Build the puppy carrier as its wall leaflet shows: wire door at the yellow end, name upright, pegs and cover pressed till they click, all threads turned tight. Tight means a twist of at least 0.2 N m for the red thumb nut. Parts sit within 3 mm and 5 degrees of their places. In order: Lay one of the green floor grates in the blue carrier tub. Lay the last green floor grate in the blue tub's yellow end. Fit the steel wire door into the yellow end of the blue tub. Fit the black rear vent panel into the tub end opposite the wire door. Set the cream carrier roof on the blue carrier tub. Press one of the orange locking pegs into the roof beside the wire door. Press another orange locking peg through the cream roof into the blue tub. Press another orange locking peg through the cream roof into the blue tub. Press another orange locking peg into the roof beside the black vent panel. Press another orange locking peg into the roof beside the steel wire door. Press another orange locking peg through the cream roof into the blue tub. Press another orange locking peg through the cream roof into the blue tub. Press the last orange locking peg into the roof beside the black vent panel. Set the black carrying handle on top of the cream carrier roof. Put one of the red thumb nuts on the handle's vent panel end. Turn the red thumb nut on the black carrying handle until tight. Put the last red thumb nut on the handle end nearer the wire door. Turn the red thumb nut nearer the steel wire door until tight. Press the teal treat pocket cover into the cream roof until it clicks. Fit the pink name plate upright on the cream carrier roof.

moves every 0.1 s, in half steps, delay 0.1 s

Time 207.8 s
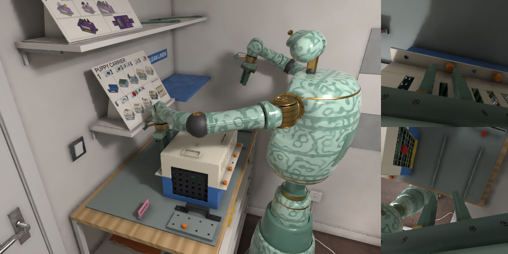C527 R575618616476597496484500599030e650597638 L467667513508600498536499593031e507604455

L456480387505504504500
L457486383504510501500
L467492386503516497500
L478496383502520492500
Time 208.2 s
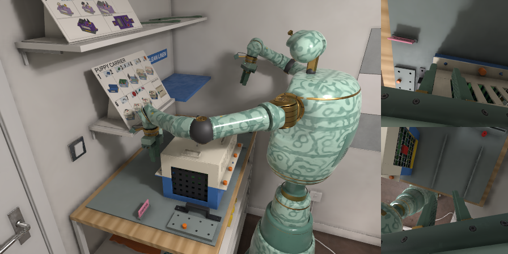C527 R575618615476597496484500599030e650597638 L457664489506600501540496591031e511604442

L502510386502520492500
L527526387500520492500
L550544400497520495500
L564560417496518499500
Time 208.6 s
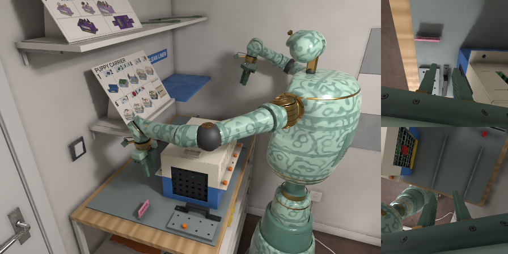C527 R575618615476597496484500599030e650597638 L459668464512599501554492584031e517604428

L573568430495516503500
L575570436493514502500
L578572439493514502500
L579572442495516503500
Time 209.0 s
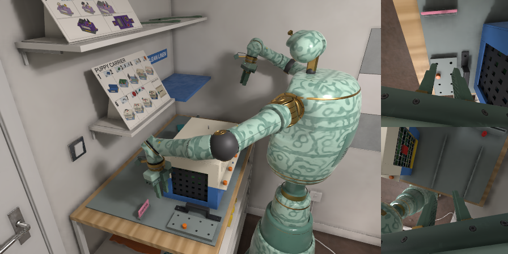C527 R575618616476597496484500599030e650597638 L475683449511599495563497577031e528602415

L571564448496514501500
L563556456496512499500
L545540467498510499500
L529526479
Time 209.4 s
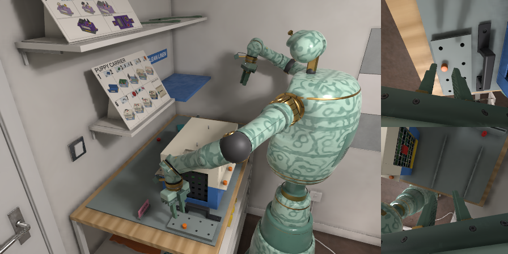C527 R575618615476597496484500599030e650597638 L489697438509599491571500570031e533599410

L514510489500502500500
L505502497
hold
hold
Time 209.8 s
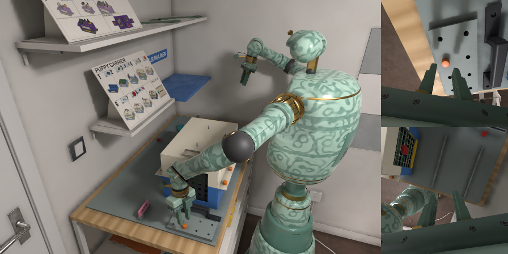C527 R575618616476597496484500599030e650597638 L492699436509599491572500569031e534599409

hold
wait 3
L499510502
L499520502
L500528500
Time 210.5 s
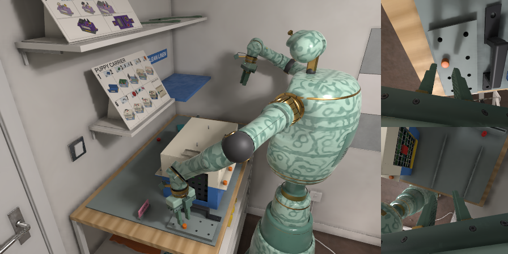C527 R575618616476597496484500599030e650597638 L492701436509599491572500569031e533600410

L500530500499500502500
L502526501
L502516501
L500508500
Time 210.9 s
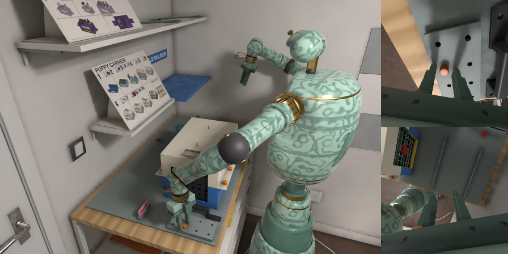C527 R575618616476597496484500599030e650597638 L492707436508599491572500569031e531602412

L500504500
hold
hold
L500500500500500500470
hold
